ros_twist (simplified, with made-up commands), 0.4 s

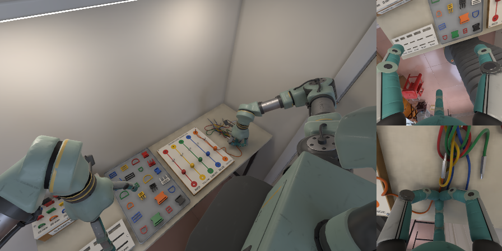R 312 -475 763, 0 0 -100, -53 -85 0, 0, tips 0 -7 134, 7 4 133, -7 4 134. L 405 170 1070, 0 0 -100, 0 -100 0, 142, tips 0 82 147, 71 -41 147, -71 -41 147. Base. Camera 159 149 1537, 43 -54 -73, -78 -62 -1

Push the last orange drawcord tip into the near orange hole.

right_twist: {linear: {x: -0.060, y: 0.023, z: 0.011}, angular: {x: 0.00, y: 0.00, z: 0.00}}
right_gripper: {position: 0.000}
right_thumb: {thumb_x: 0.000, thumb_y: 0.000, thumb_z: 0.000}
right_index: {index_x: 0.000, index_y: 0.000, index_z: 0.000}
right_middle: {middle_x: 0.000, middle_y: 0.000, middle_z: 0.000}
left_twist: {linear: {x: 0.000, y: 0.000, z: 0.000}, angular: {x: 0.00, y: 0.00, z: 0.00}}
left_gripper: {position: 0.142}
left_thumb: {thumb_x: 0.000, thumb_y: 0.000, thumb_z: 0.000}
left_index: {index_x: 0.000, index_y: 0.000, index_z: 0.000}
left_middle: {middle_x: 0.000, middle_y: 0.000, middle_z: 0.000}
cmd_vel: {linear: {x: 0.000, y: 0.000}, angular: {z: 0.000}}
